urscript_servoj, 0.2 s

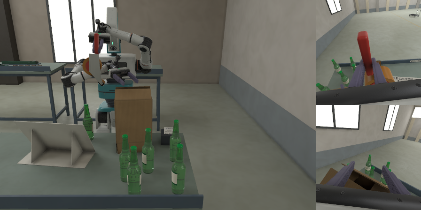R joints 81 9 -73 117 19 -78 68, 500 152 1207, 80 55 -24, 57 -82 0, 88. L joints 128 4 -74 88 63 -103 81, 510 -37 1398, 90 1 -43, 4 -100 6, 22. Torso joints 394. Base. Camera 1988 279 1592, -94 3 -34, 3 100 1
servoj([1.4178, 0.1533, -1.2670, 2.0406, 0.3266, -1.3595, 1.1817]) # right
rq_move(80) # right
servoj([2.2375, 0.0665, -1.2855, 1.5367, 1.0937, -1.7956, 1.4209]) # left
rq_move(212) # left
set_torso([0.394])
set_base([0.000, 0.000, 0.0000])

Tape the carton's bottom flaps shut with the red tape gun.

servoj([1.4165, 0.1558, -1.2667, 2.0411, 0.3269, -1.3562, 1.1809]) # right
servoj([2.2382, 0.0641, -1.2845, 1.5351, 1.0919, -1.7958, 1.4240]) # left
rq_move(255) # left
set_base([-0.002, 0.000, 0.0512])
